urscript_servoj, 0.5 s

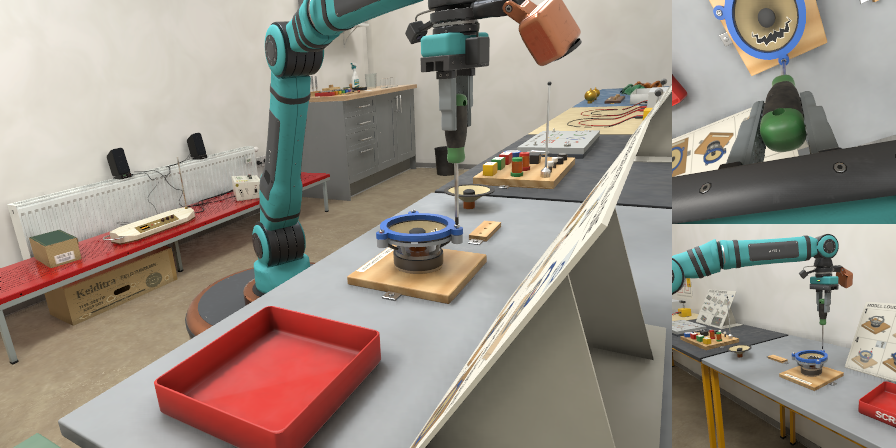R joints 5 20 66 0 94 -16, 851 -75 259, 0 0 -100, -19 98 0, 31. Camera 1368 -647 346, -80 53 -30, 57 82 -8
servoj([0.0950, 0.3502, 1.1488, 0.0000, 1.6355, -0.2873])
rq_move(182)

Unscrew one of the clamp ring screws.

servoj([0.0945, 0.3485, 1.1575, 0.0019, 1.6288, -1.5155])
rq_move(205)
